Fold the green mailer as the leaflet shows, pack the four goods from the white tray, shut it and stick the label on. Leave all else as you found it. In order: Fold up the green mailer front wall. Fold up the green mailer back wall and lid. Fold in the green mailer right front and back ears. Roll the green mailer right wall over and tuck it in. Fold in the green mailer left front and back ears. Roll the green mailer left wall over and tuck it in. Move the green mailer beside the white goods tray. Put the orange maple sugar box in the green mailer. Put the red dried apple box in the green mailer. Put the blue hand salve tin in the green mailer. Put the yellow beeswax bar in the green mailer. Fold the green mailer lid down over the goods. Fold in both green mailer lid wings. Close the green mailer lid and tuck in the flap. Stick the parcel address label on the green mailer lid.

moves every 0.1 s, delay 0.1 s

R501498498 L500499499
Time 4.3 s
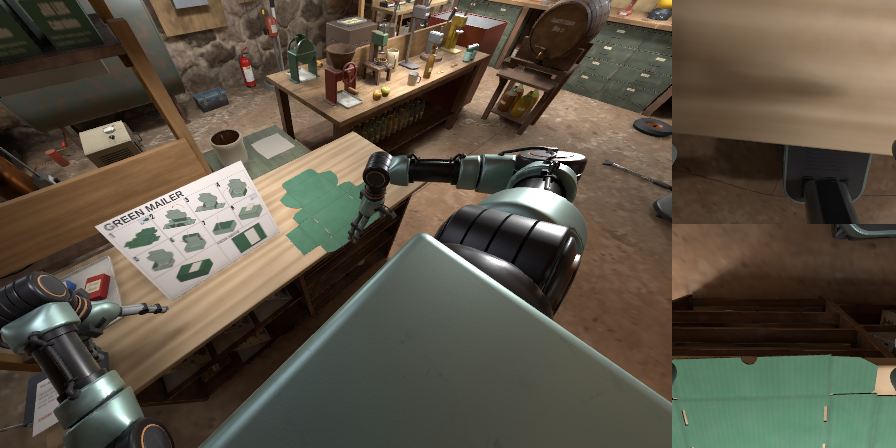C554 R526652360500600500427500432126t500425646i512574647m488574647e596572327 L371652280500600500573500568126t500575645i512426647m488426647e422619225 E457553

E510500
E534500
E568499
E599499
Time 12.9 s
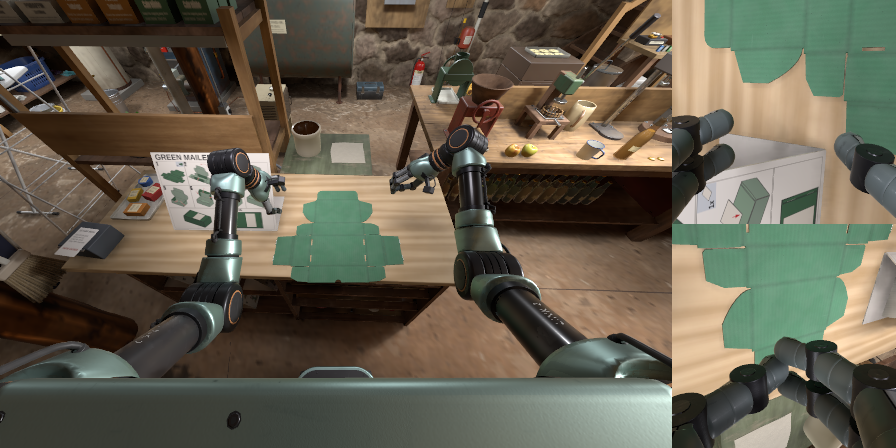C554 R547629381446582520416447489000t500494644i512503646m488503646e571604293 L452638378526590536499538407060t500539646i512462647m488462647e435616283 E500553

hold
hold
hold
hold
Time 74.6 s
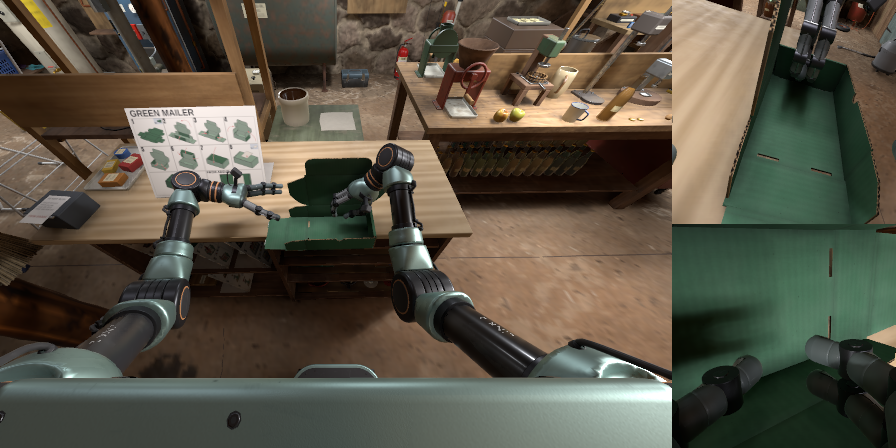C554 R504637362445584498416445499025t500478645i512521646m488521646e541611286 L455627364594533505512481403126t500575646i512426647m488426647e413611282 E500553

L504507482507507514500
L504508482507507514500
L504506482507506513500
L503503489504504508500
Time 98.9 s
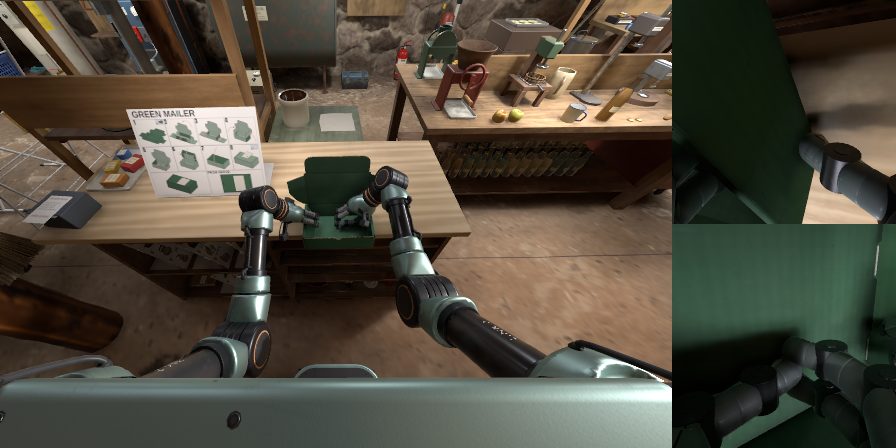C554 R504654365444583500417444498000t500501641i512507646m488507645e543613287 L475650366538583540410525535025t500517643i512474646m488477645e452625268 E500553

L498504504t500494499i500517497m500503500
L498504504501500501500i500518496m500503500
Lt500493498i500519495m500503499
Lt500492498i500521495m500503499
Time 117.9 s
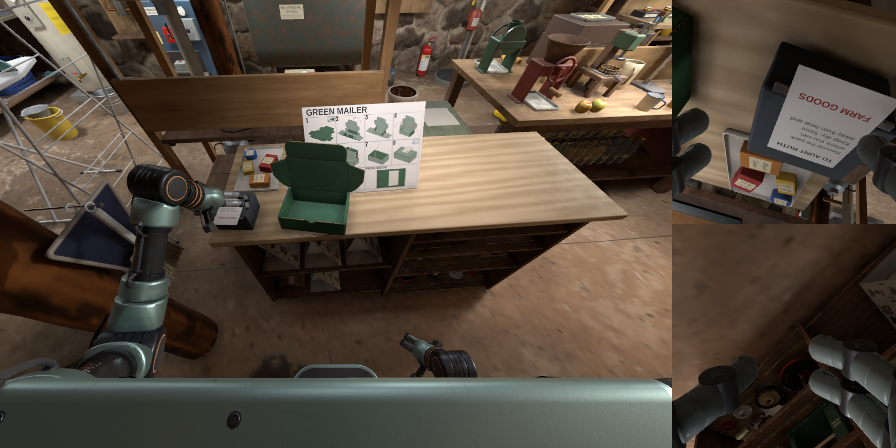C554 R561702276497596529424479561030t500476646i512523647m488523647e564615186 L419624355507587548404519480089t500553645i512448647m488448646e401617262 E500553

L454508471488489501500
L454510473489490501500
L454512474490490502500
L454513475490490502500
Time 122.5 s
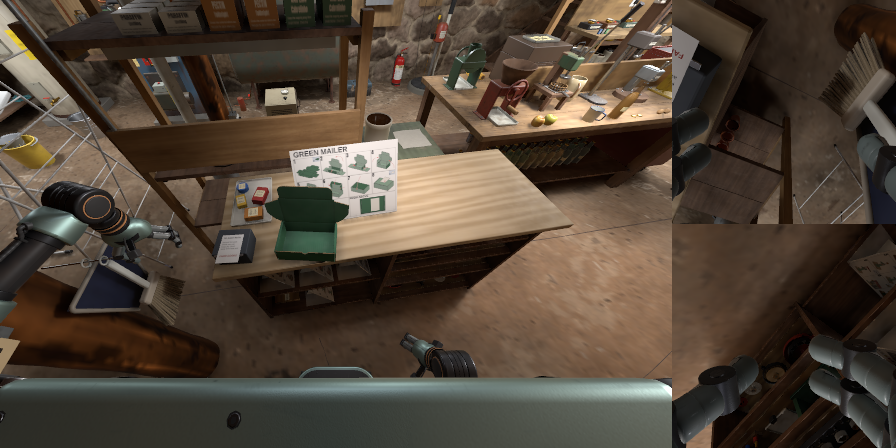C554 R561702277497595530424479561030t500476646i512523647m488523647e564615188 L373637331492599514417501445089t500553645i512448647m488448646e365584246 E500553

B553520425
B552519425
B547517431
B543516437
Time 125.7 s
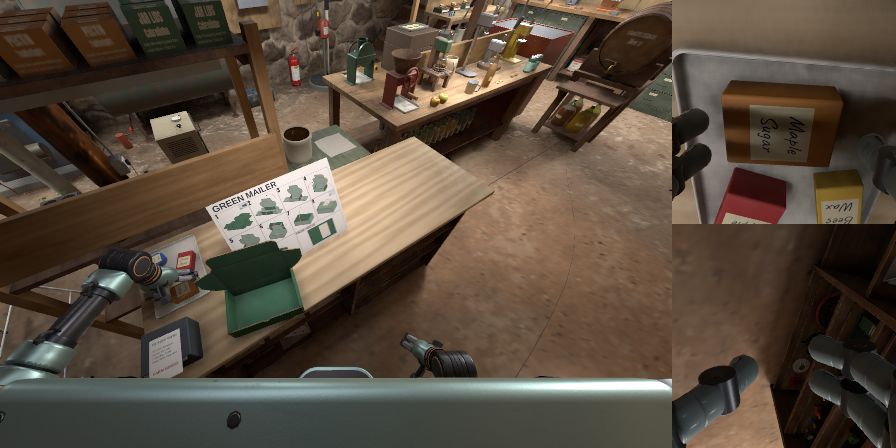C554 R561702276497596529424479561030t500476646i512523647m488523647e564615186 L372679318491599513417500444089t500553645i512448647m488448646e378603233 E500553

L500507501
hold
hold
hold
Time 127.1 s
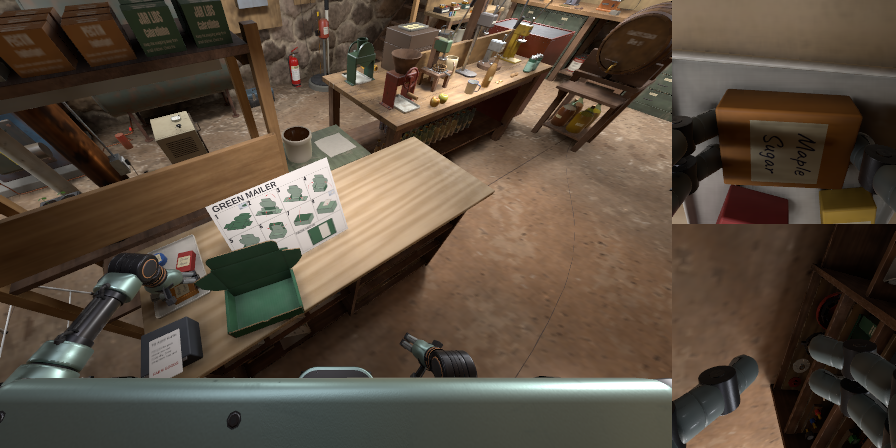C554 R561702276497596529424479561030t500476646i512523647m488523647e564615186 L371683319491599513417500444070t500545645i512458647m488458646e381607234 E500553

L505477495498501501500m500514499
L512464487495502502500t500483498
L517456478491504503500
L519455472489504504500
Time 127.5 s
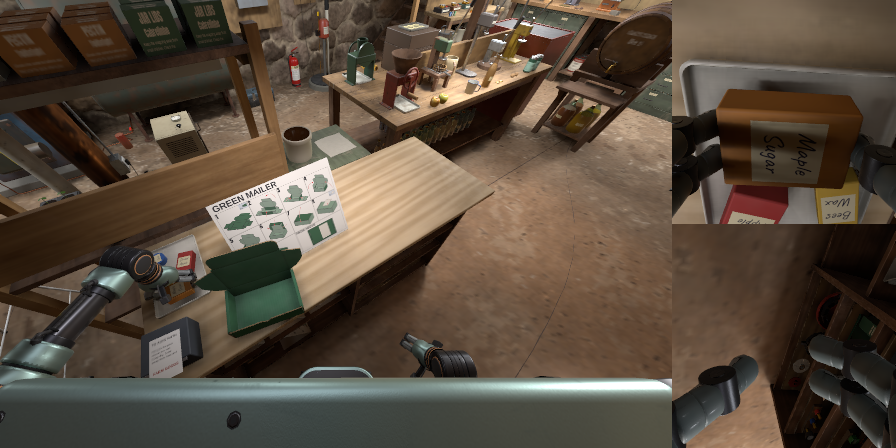C554 R561702276497596529424479561030t500476646i512523647m488523647e565615186 L374673315489599509416496446070t500545645i512459646m488459646e376601232 E500553

L522461469489505504500
L527468466490506503500
L535479470494506502500
L544490477499506500500
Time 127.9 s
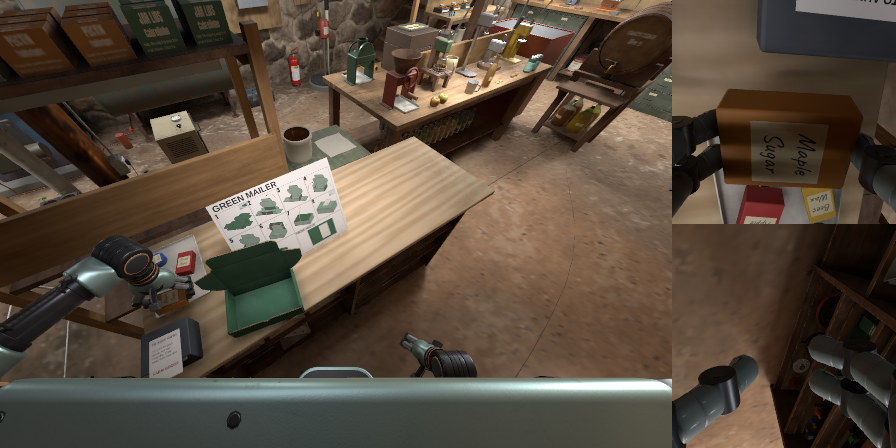C554 R561702276497596529424479561030t500476646i512523647m488523647e564615186 L384658302484599496413484454070t500545645i512459646m488459647e366585232 E500553

L549500487503505498500
L548504495504504497500
L546506501505503497500
L545507504505503497500
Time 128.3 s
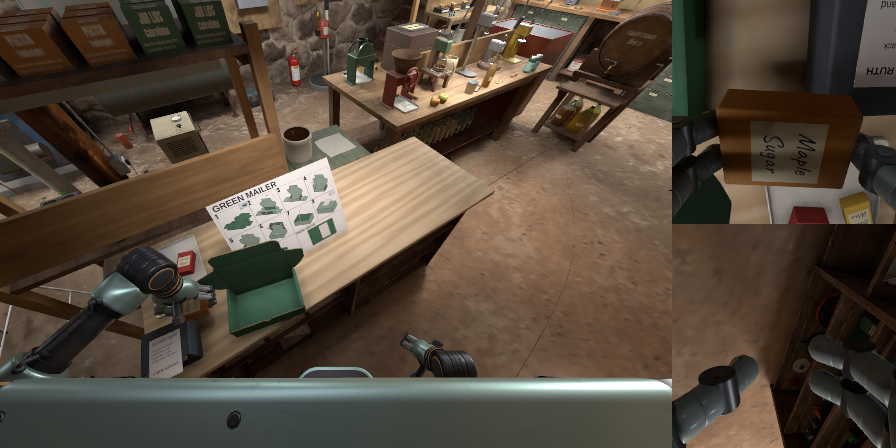C554 R561702276497596529424479561030t500476646i512523647m488523647e564615186 L403659298486599501409488459070t500545645i512459646m488459647e374598226 E500553

L544507505505503498500
L545507505504503498500
L547508505504503497500
L546508505505503497500
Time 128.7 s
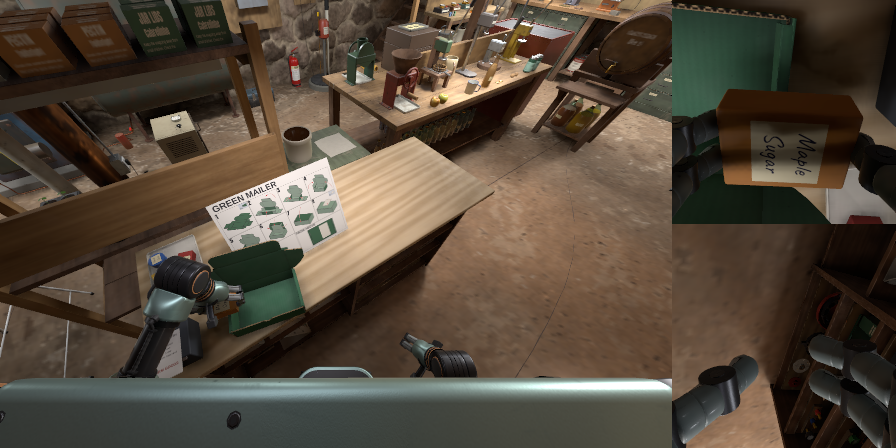C554 R561702276497596529424479561030t500476646i512523647m488523647e564615186 L421662300490599508407494463070t500545645i512459646m488459647e405623221 E500553

L546507504505503498500
L542506503504502498500
L526503502
hold
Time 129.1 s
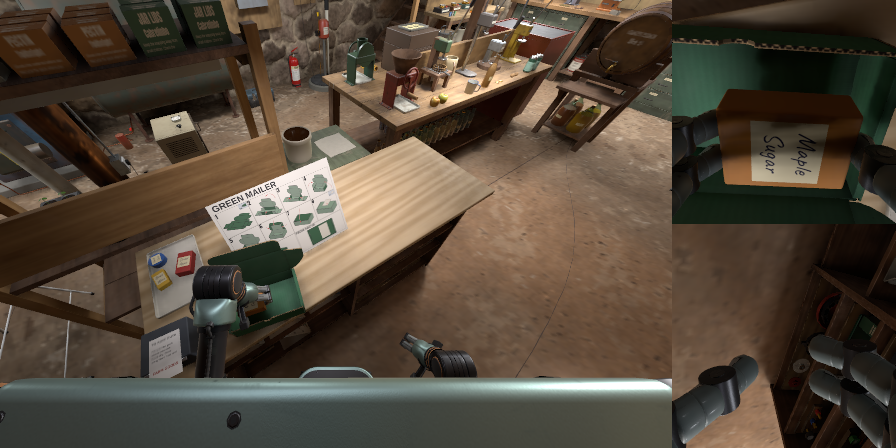C554 R560702276497596529424479561030t500476646i512523647m488523647e564615186 L439665302494599515406500466070t500545645i512459646m488459647e442630217 E500553

hold
hold
hold
hold
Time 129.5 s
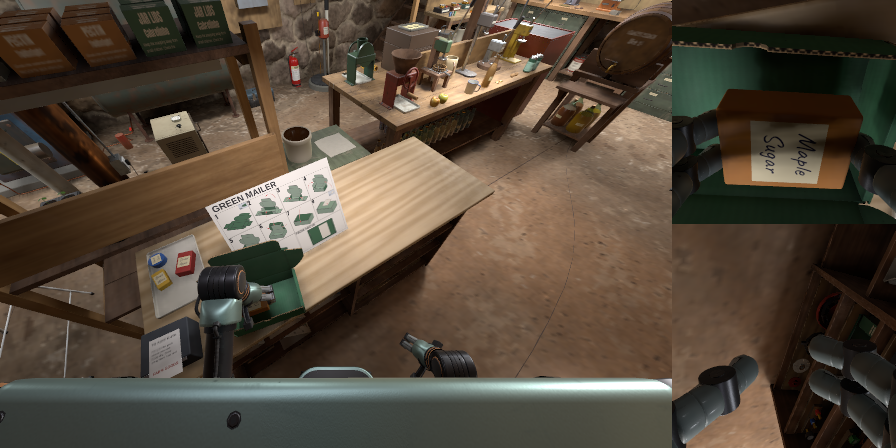C554 R561702276497596529424479561030t500476646i512523647m488523647e564615186 L439665302494599515406500466070t500545645i512459646m488459647e447629217 E500553

L501500500
hold
hold
L500501499500501500500
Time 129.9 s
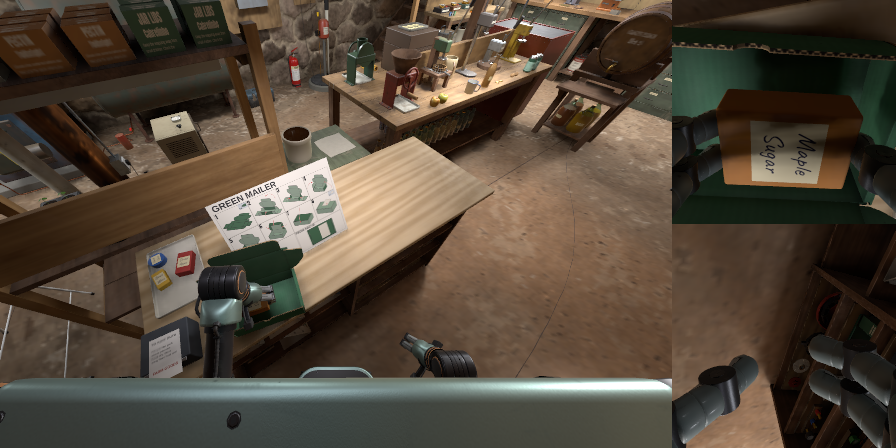C554 R560702276497596529424479561030t500476646i512523647m488523647e564615186 L439666302494599515406500466070t500545645i512459646m488459647e446629217 E500553

L502509496
L504519493
L504525495
L502526498
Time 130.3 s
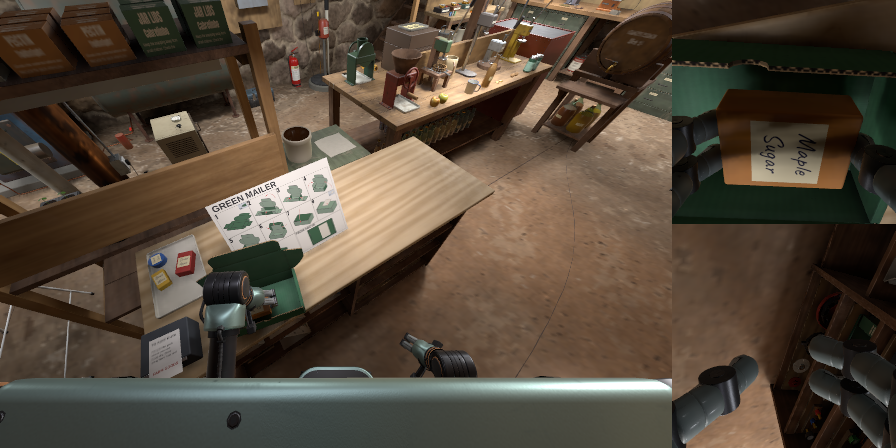C554 R560702276497596529424479561030t500476646i512523647m488523647e564615186 L440671300494599515406500467070t500545645i512459646m488459647e448629215 E500553

L500525500
L499522500
L499517500
L500513499
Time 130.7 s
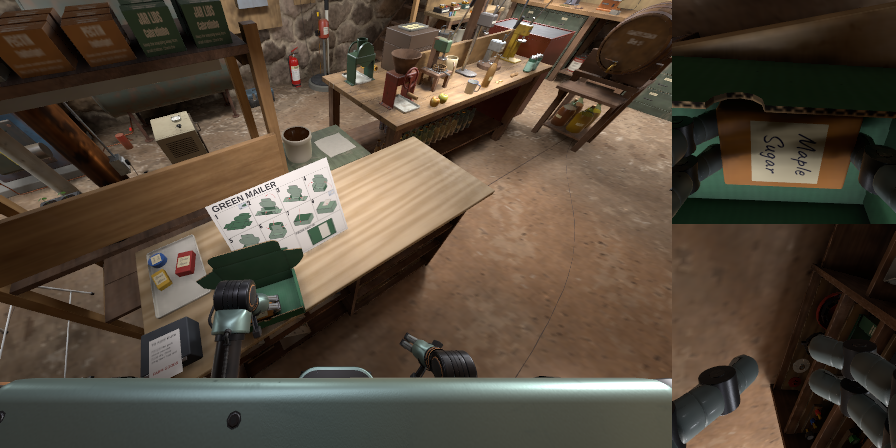C554 R560702276497596529424479561030t500476646i512523647m488523647e564615186 L441681300494599515406499467070t500545645i512459646m488459647e447628213 E500553

hold
L500502499
hold
hold
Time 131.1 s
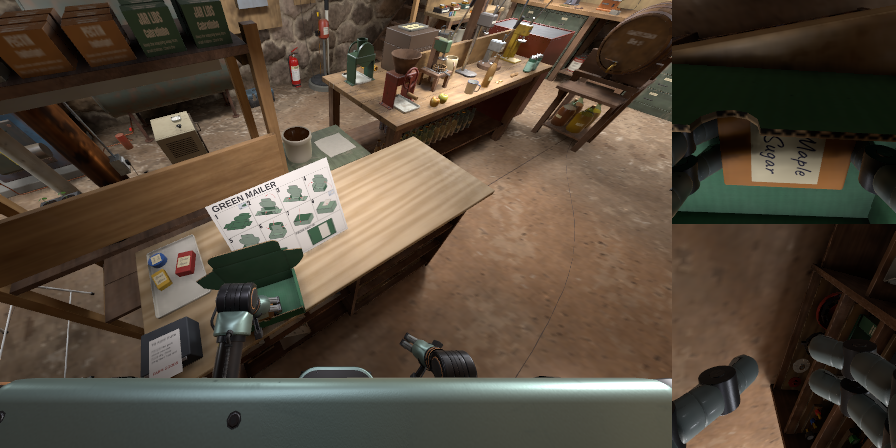C554 R560702276497596529424479561030t500476646i512523647m488523647e564615186 L441684300494599515406500467070t500545645i512459646m488459647e446628212 E500553

Lt500488499i500510499m500511499
Lt500496500i500503500m500504500
Lt500501500i500499500m500499500
Lt500502500i500498500m500498500
Lt500503500i500497500m500497500
Lt500503500i500497500m500497500
Lt500502500
Lt500499500i500497500m500497500
L500497500t500499500
L500486500
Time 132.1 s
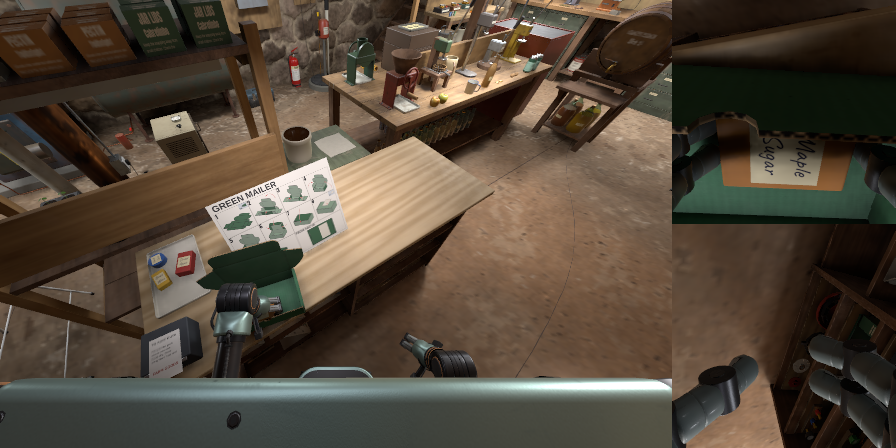C554 R560702276497596529424479561030t500476646i512523647m488523647e564615186 L441684300494599515406500467078t500550645i512455646m488454647e446628212 E500553

L500474500
L500467500
L500469500
L500480500
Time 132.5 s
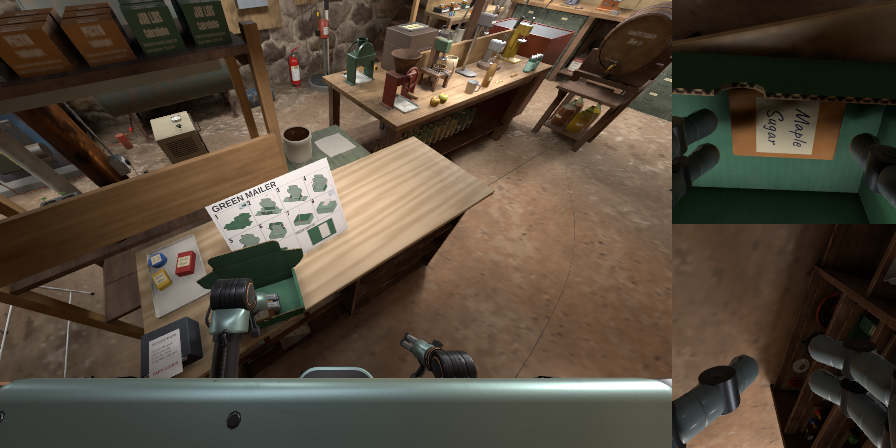C554 R560702276497596529424479561030t500476646i512523647m488523647e564615186 L441677300494599515406500467079t500549645i512453646m488453647e448628213 E500553

hold
L500499500
hold
L497497499t500504500i500496500m500496500
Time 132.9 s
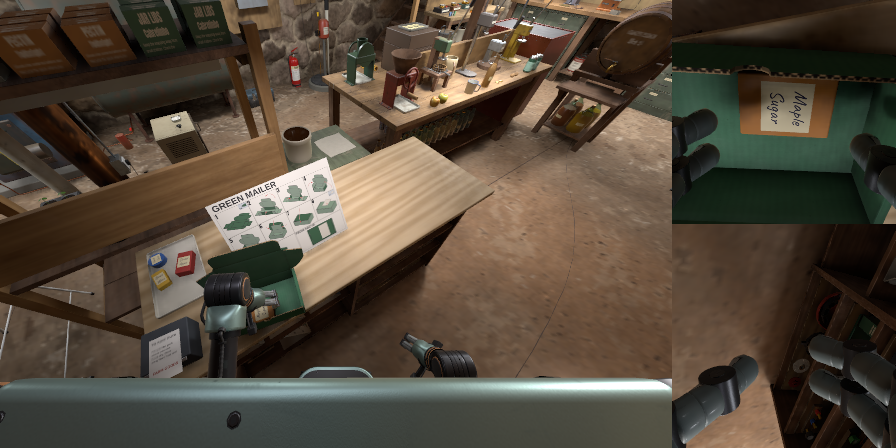C554 R560702276497596529424479561030t500476646i512523647m488523647e564615186 L441670300494599515406500467079t500549645i512453646m488453647e449628214 E500553

L483486497499494500500t500510500i500490500m500490500
L469475495499489500500
L462470494498486500500
L463471495497487500500
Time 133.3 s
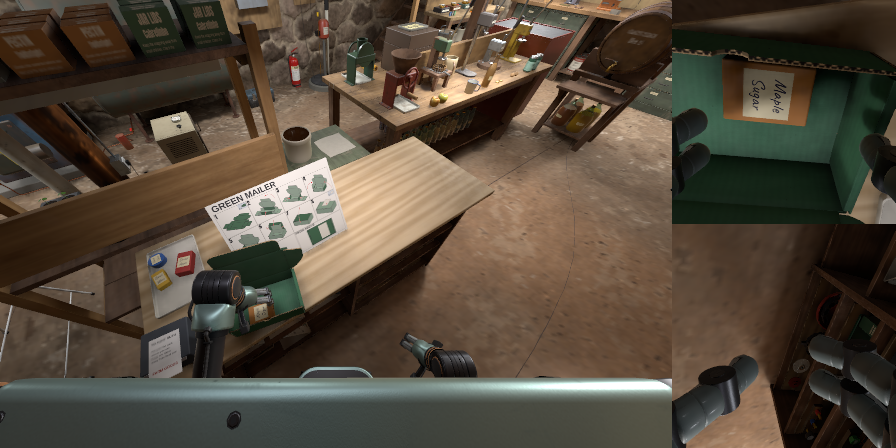C554 R560702276497596529424479561030t500476646i512523647m488523647e563615186 L434665299493599514409499459094t500557645i512445647m488445647e436629215 E500553

L467472496497488501500
L470473496497488502500i500499500
L473475497498488502500
L473474497498488502500
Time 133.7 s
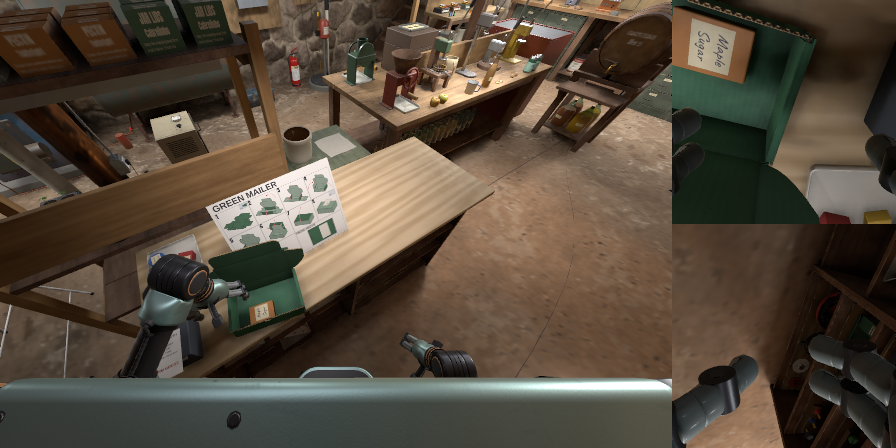C554 R561702276497596529424479561030t500476646i512523647m488523647e565615186 L421654297489599509417496444098t500559645i512443647m488443647e403622222 E500553

L474476498498488503500
L476477500498488503500
L476478502499487504500
L474480508501485504500
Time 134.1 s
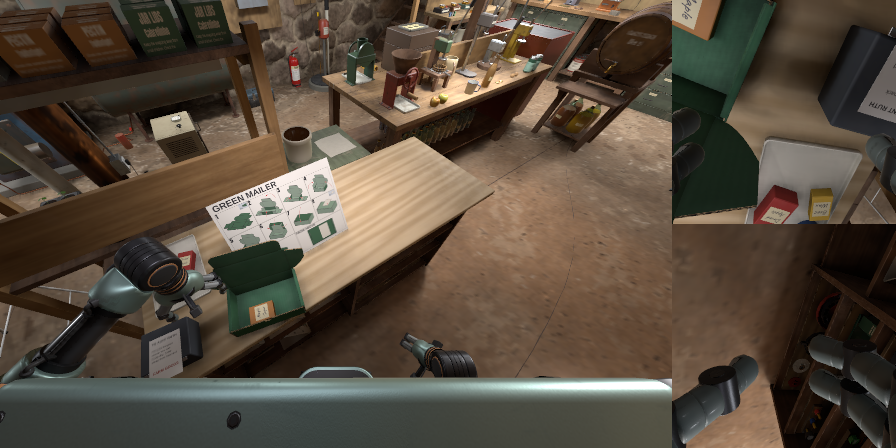C554 R561702276497596529424479561030t500476646i512523647m488523647e565615186 L410644297484599504429491431099t500559645i512443647m488443647e375600230 E500553

L472484515502483505500
L471493524503481504500
L473506530504481503500
L473516534505481503500
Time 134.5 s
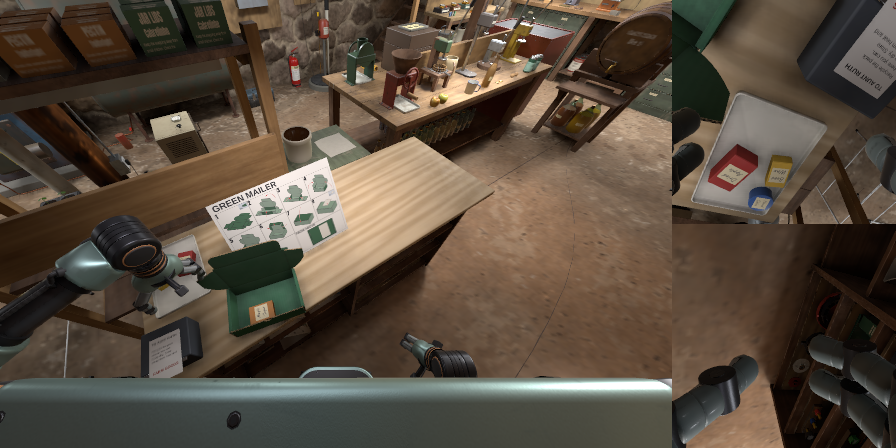C554 R561702276497596529424479561030t500476646i512523647m488523647e564615186 L399637301478597502445489417099t500559645i512443647m488443647e366586237 E500553

L474523536505481502500
L476527537504481502500
L476529537504481502500
L477529537504481502500
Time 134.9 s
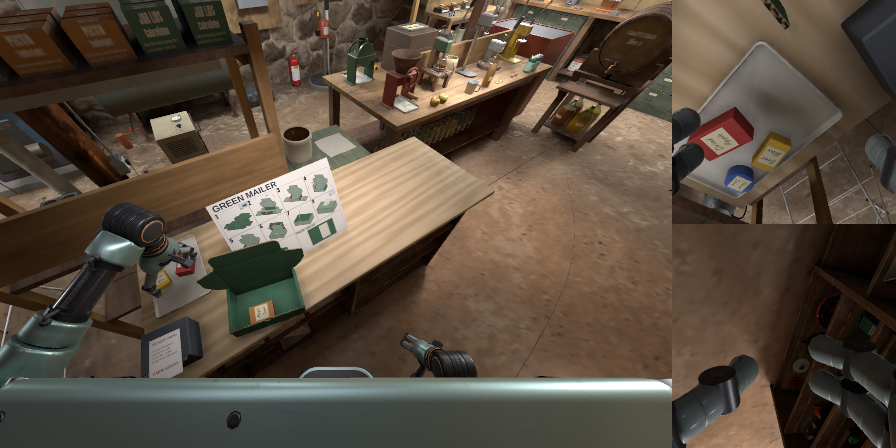C554 R561702276497596529424479561030t500476646i512523647m488523647e564615186 L386646318475597500474494404099t500559645i512443647m488443647e380606243 E500553

L476528536504481502500
L475527535503481502500
L475526534502481502500
L475525534502480501500
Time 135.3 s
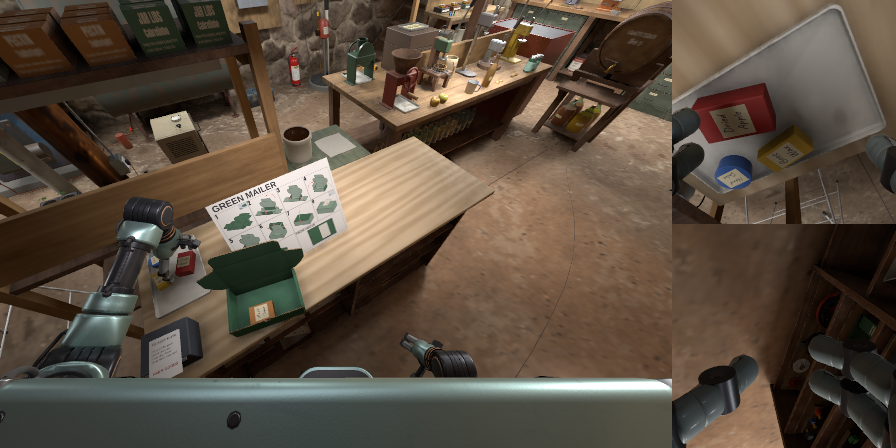C554 R561702276497596529424479561030t500476646i512523647m488523647e564615186 L378657331475597498498497400099t500559645i512443647m488443647e392614256 E500553

L476524533503481501500
L484515522502488501500
hold
hold
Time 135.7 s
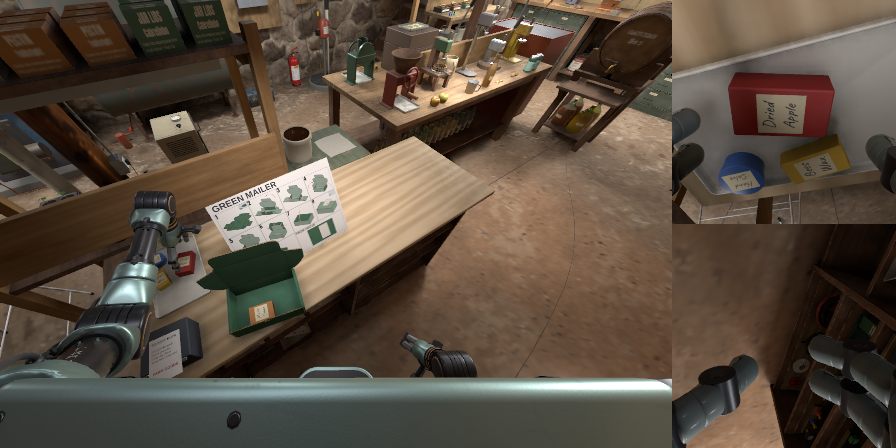C554 R561702276497596529424479561030t500476646i512523647m488523647e564615185 L367668345476597493526499404099t500559645i512443647m488443647e399611272 E500553

L501498497501500501500
hold
hold
L497512499
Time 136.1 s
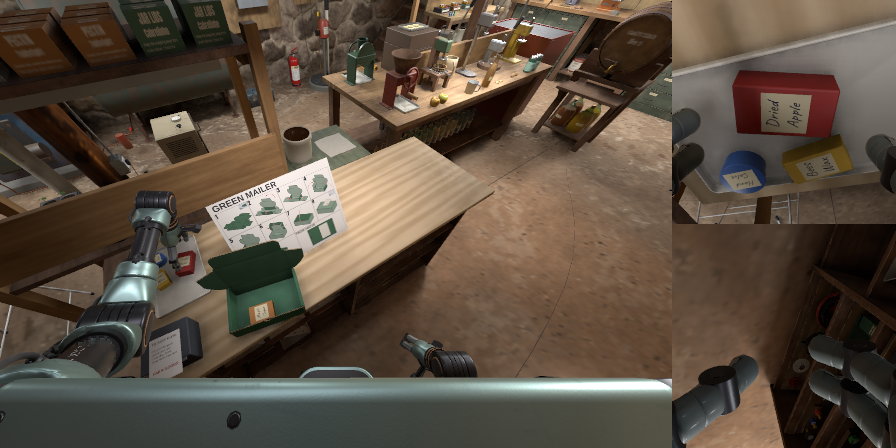C554 R561702276497596529424479561030t500476646i512523647m488523647e564615186 L367667346475597493527500404099t500559645i512443647m488443647e399611272 E500553

L494524497
L493529495
L493526495
L495520497
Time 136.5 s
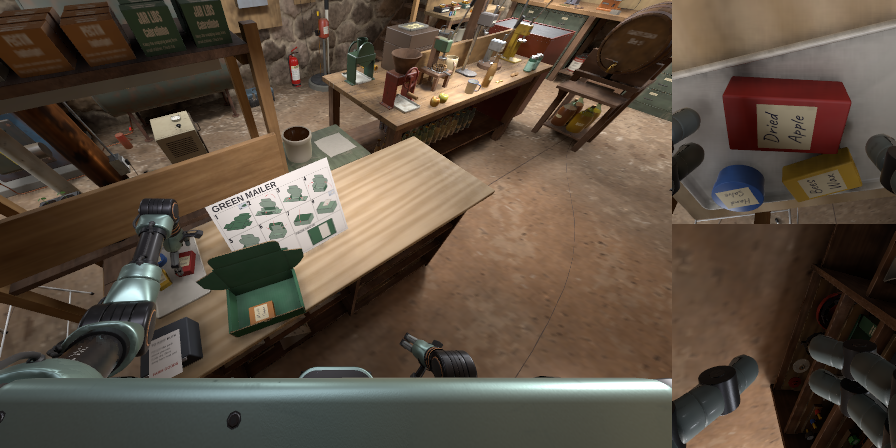C554 R561702276497596529424479561030t500476646i512523647m488523647e564615186 L365676345475597493527500404099t500559645i512443647m488443647e400612272 E500553

L497514498
L499507499
hold
hold
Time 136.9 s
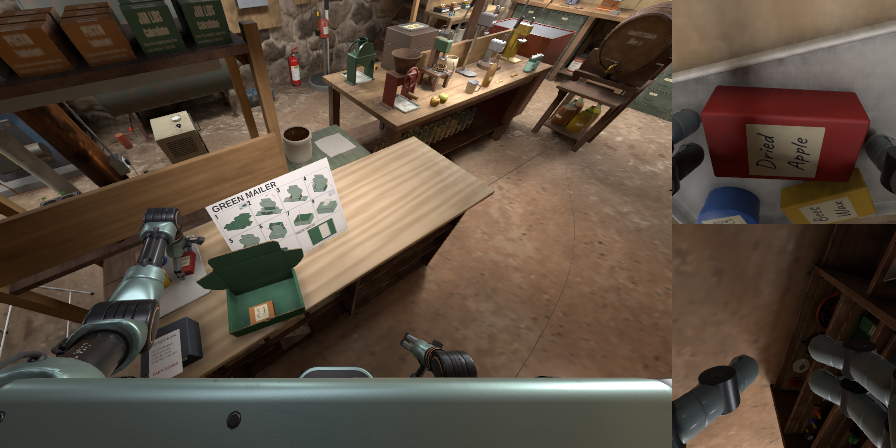C554 R561702276497596529424479561030t500476646i512523647m488523647e564615186 L363683344475597493527500404099t500559645i512443647m488443647e401612274 E500553

hold
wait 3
L500498499
hold
hold
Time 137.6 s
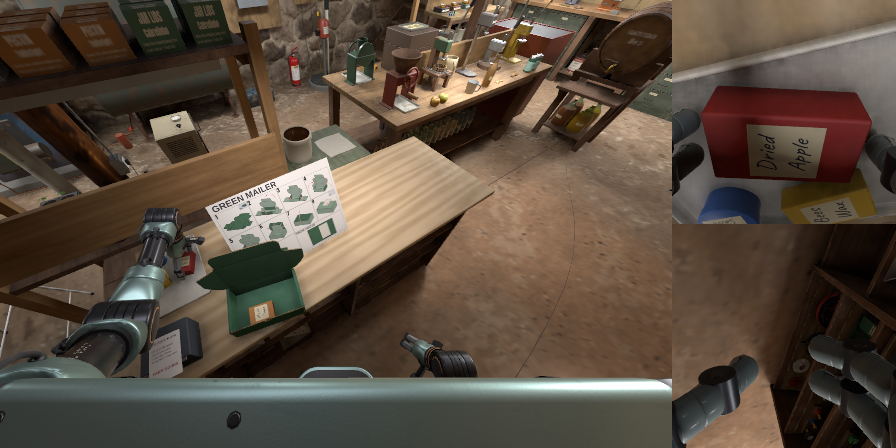C554 R561702276497596529424479561030t500476646i512523647m488523647e564615186 L363683344475597493527500404099t500559645i512443647m488443647e401612274 E500553

hold
Lt500491500i500509500m500508500
Lt500487500i500512500m500512500
Li500512500m500512500
Li500505500m500505500
Lt500502500i500502500m500502500
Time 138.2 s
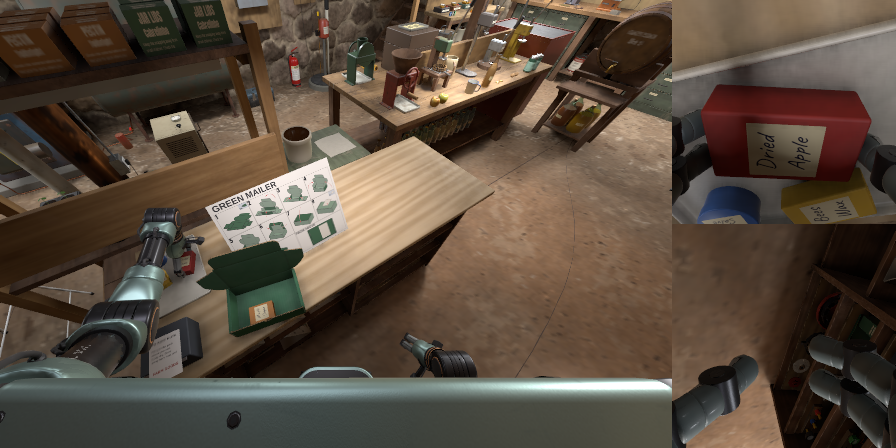C554 R561702276497596529424479561030t500476646i512523647m488523647e564615186 L363683344475597493527500404082t500550645i512451646m488451647e401612273 E500553

Lt500496501i500507500m500506500
Lt500489500i500511500m500511500
Lt500486500
L501495499t500482499i500514499m500514499
L501489499i500514499
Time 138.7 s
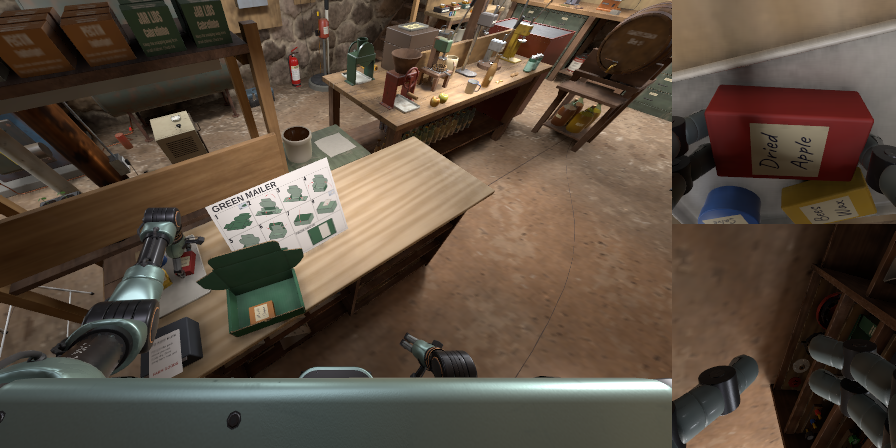C554 R561702276497596529424479561030t500476646i512523647m488523647e564615186 L363682344475597493527500404080t500550646i512453647m488453647e401612274 E500553

L502482491500503501500m500514499
L506477478499509502500
L510475466498514503500
L512473460498517503500
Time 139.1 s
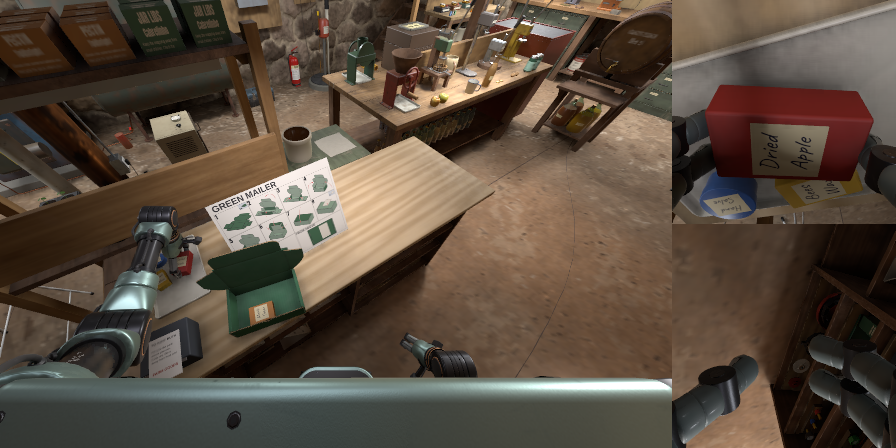C554 R561702276497596529424479561030t500476646i512523647m488523647e564615185 L363678342474596494524500403079t500550646i512454646m488454646e398614266 E500553

L513473457498519503500
L515474456498520503500
L516477456498519504500
L518479456497519504500
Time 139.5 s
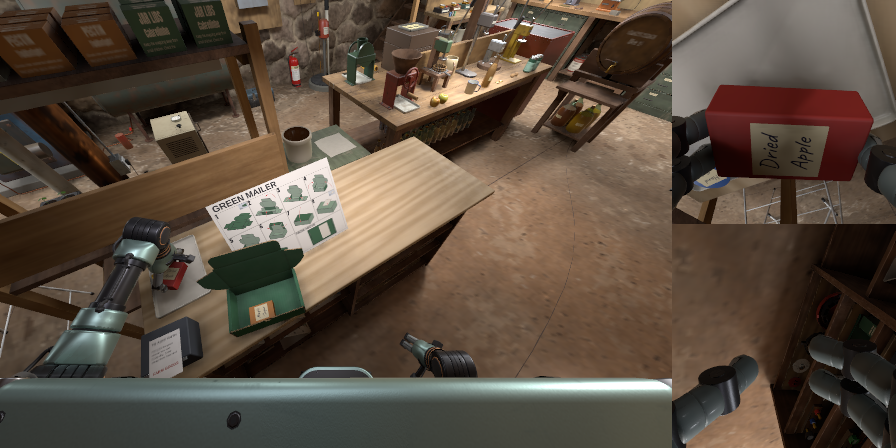C554 R561702276497596529424479561030t500476646i512523647m488523647e564615186 L368667326468595499499499400079t500550646i512454646m488454646e386612245 E500553

L521481456497519505500
L524484458497519505500
L526488460497519505500
L529491464497519504500
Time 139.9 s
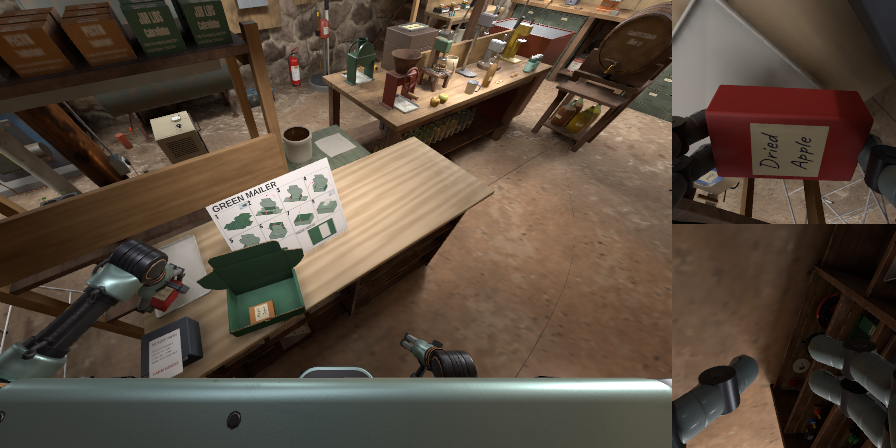C554 R561702276497596529424479561030t500476646i512523647m488523647e564615186 L377658306461592507468494405079t500550646i512454646m488454646e372595228 E500553

L533493468497520502500
L536497477498520500500
L537500486498519498500
L535502497498516498500
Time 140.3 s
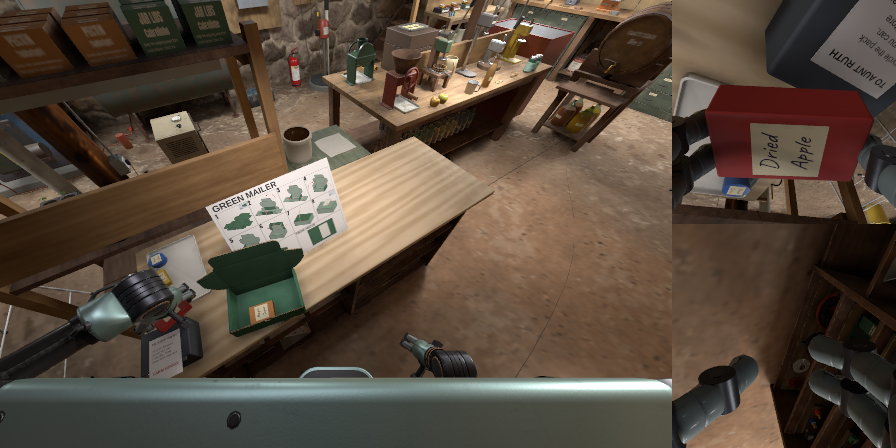C554 R561702276497596529424479561030t500476646i512523647m488523647e564615186 L387656294460591514446489416079t500550646i512454646m488454646e366583223 E500553

L532503505498513498500
L533504509498512497500
L534505513498513496500
L537507517498514496500
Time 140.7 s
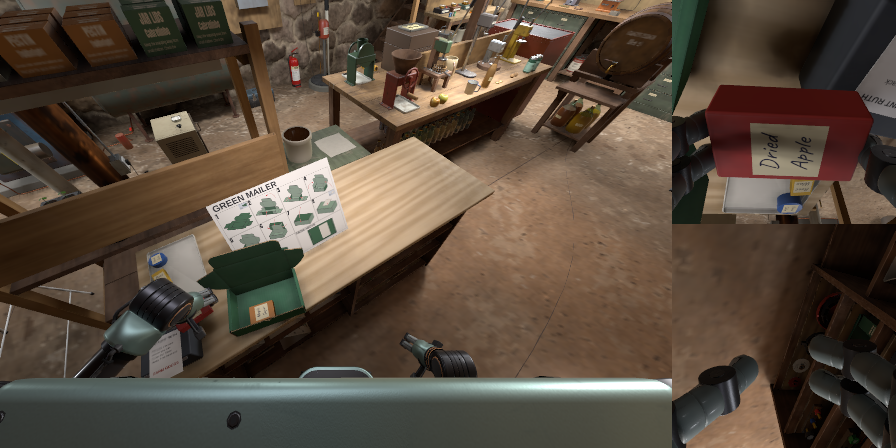C554 R561702276497596529424479561030t500476646i512523647m488523647e564615186 L403657294468593520427490432079t500550646i512454646m488454646e387608212 E500553

L540508519499514496500
L544508521499515495500
L549510524499517494500
L551510527498517493500
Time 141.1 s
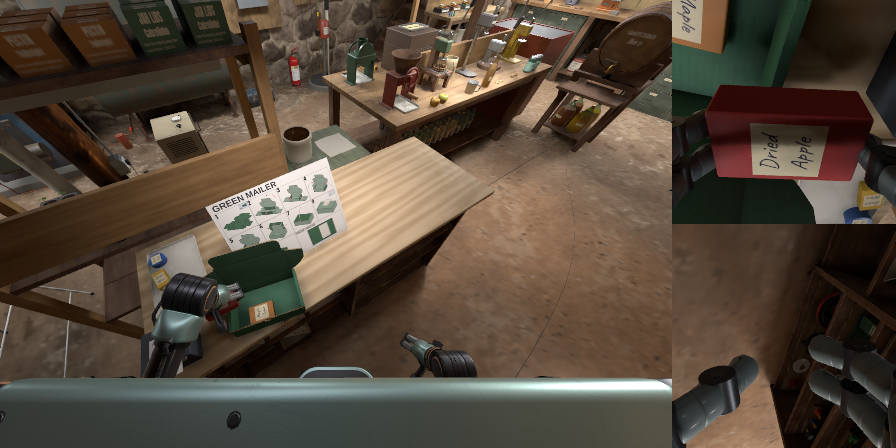C554 R561702276497596529424479561030t500476646i512523647m488523647e564615186 L420661302479595524415494448079t500550646i512454646m488454646e419626212 E500553

L545509524498515494500
L525504514499509497500
L508501504
hold
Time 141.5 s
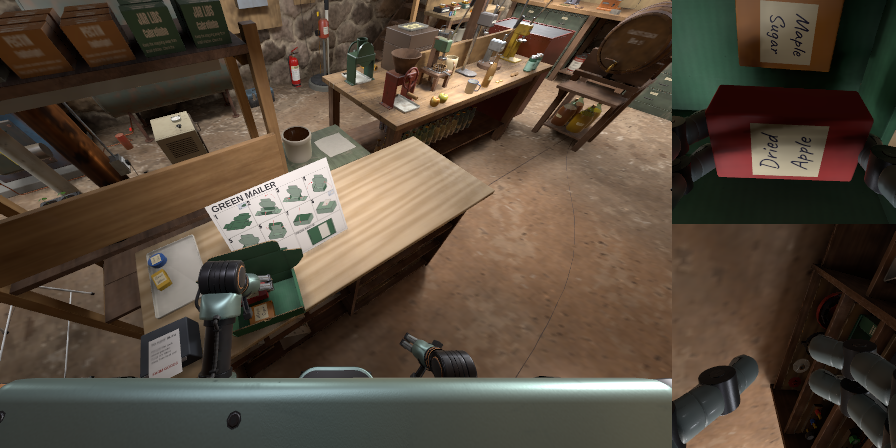C554 R560702276497596529424479561030t500476646i512523647m488523647e563615186 L436664310490597524406499466079t500550646i512454646m488454646e445630220 E500553

hold
hold
hold
L500500500
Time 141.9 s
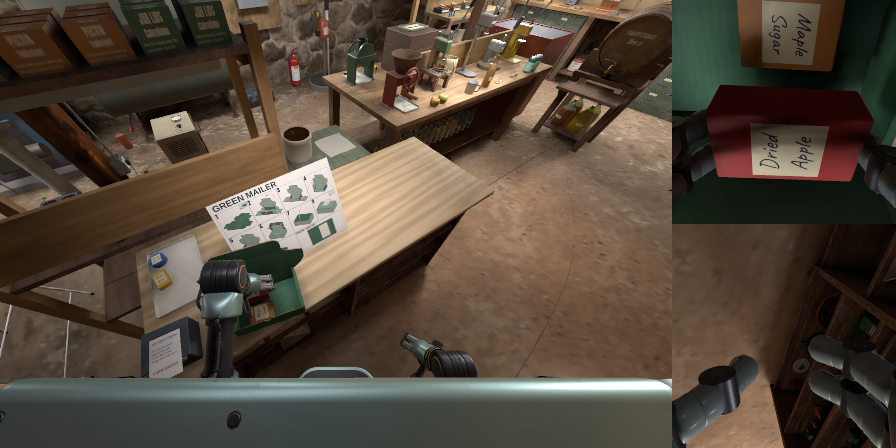C554 R561702276497596529424479561030t500476646i512523647m488523647e564615186 L437664311491597524406499467079t500550646i512454646m488454646e446630221 E500553

hold
hold
hold
L498510504
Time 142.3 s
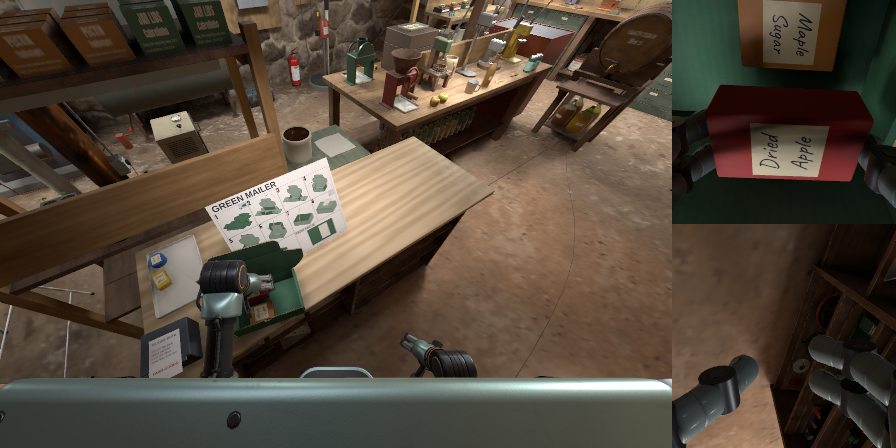C554 R560702276497596529424479561030t500476646i512523647m488523647e564615186 L437665311491597524406499467079t500550646i512454646m488454646e445630220 E500553

L497521509
L497527509
L497527505
L498524502
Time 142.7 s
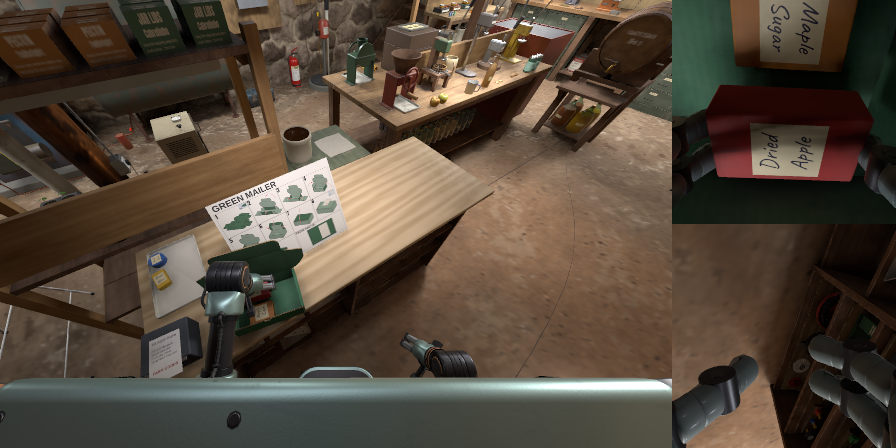C554 R560702276497596529424479561030t500476646i512523647m488523647e564615186 L436672314491597524406499467079t500550646i512454646m488454646e442631222 E500553

L500521500
L501517499
L500512499
L500506499
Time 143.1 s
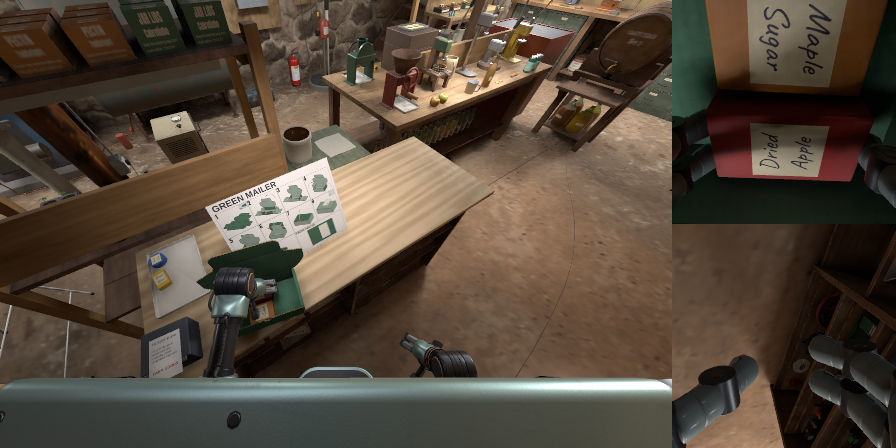C554 R560702276497596529424479561030t500476646i512523647m488523647e564615186 L436681314491597524406499467079t500550646i512454646m488454646e441631221 E500553

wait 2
L500500500t500491500i500507500m500507500
Lt500499500i500500501m500500501
Lt500502500i500498500m500498500
Lt500503500i500497500m500497500
Lt500503500i500497500m500497500
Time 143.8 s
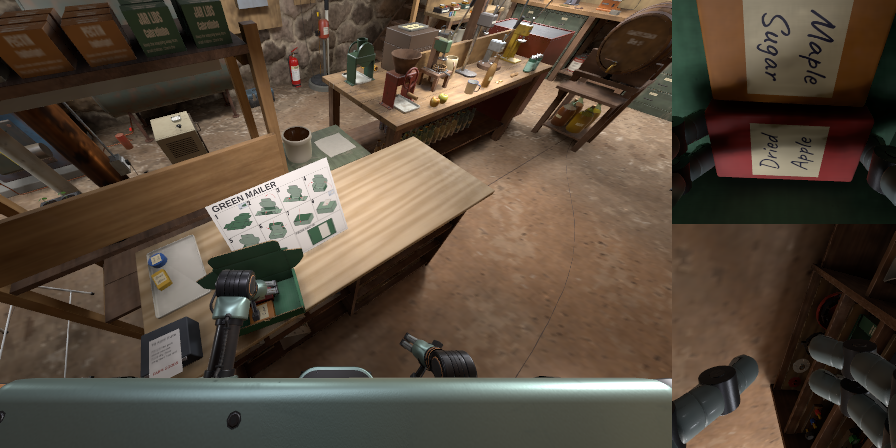C554 R560702276497596529424479561030t500476646i512523647m488523647e564615186 L436683314491597524406499467082t500552645i512452647m488452647e441631221 E500553

Lt500503500i500496500m500496500
Lt500501500
hold
Lt500499500
hold
L500492499
L500480499
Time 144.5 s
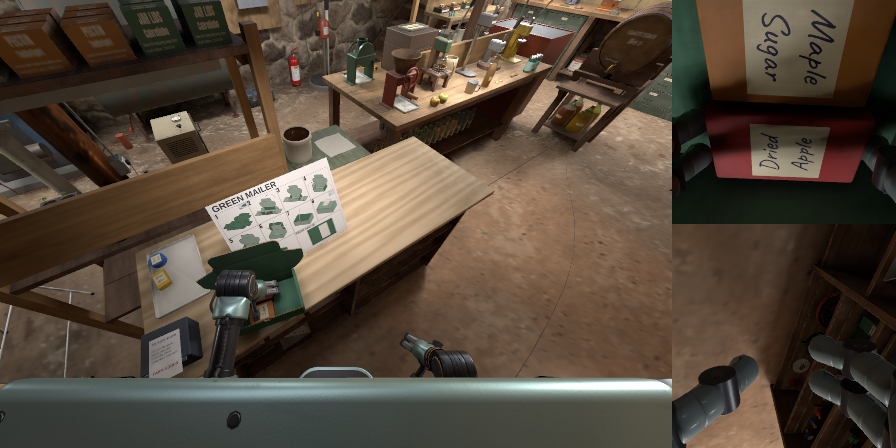C554 R560702276497596529424479561030t500476646i512523647m488523647e564615186 L436683314491597524406499467089t500554645i512448647m488448647e441631221 E500553

L501472496
L503470492
L503476491
hold
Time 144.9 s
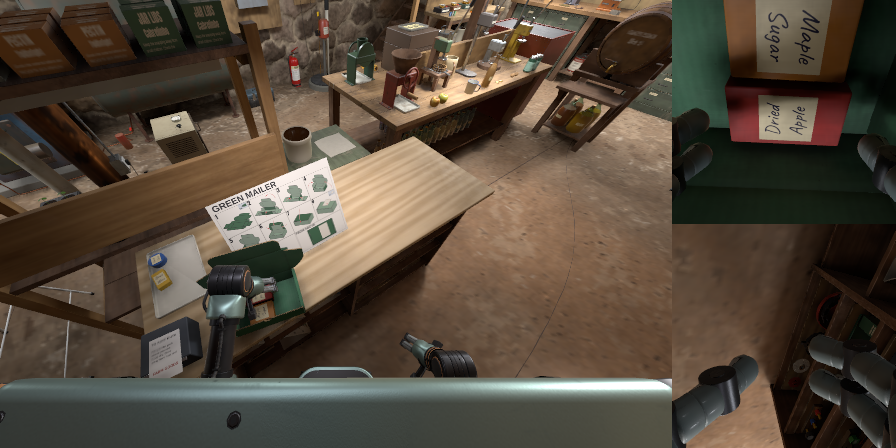C554 R560702276497596529424479561030t500476646i512523647m488523647e564615186 L437672312491597525406500467089t500554645i512448647m488448647e443630220 E500553

L500497498500500500500
hold
L500500500
L492491496499499501500t500491500i500508500m500508500
